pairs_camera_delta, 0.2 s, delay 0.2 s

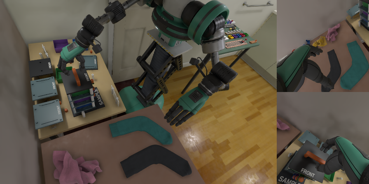R -291 -98 651, -18 58 80, -87 28 -40, 43, tips 15 18 124, 23 76 125, 7 76 125, -10 40 66, -21 39 60. L 161 79 593, -18 57 80, 78 -41 47, 96, tips 15 12 123, 21 -106 124, 4 -106 126, -13 -107 122, -28 -104 102. Base. Camera 1599, 18 -57 -80

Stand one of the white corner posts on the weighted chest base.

R: position x=-4 y=+13 z=+20 grip=-15 thumb thumb_x=+0 thumb_y=+7 thumb_z=+0 index index_x=+0 index_y=-8 index_z=+0 middle middle_x=+0 middle_y=-8 middle_z=+0 ring ring_x=+0 ring_y=+0 ring_z=-1 little little_x=+0 little_y=+0 little_z=+0 | L: position x=+0 y=+0 z=+0 thumb thumb_x=+0 thumb_y=+0 thumb_z=+0 middle middle_x=+0 middle_y=+0 middle_z=+0 | base forward=+0 left=+0 turn_left=+0.0
